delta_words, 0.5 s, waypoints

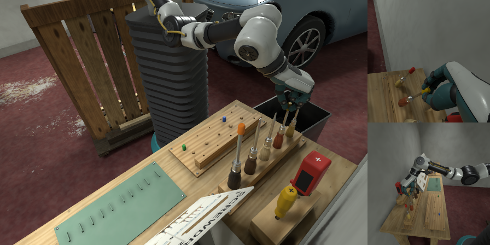R 254 386 458, 7 100 -1, 99 -7 -10, 1, tips 14 38 124, 24 56 125, 6 52 125, -10 43 56, -22 42 51. Base. Camera 598, -6 68 73, 100 9 0

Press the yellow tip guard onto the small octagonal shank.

R down 10 tipaway 0 close 1t502508498i498492497m500499499r500500500l500500500 B500501500
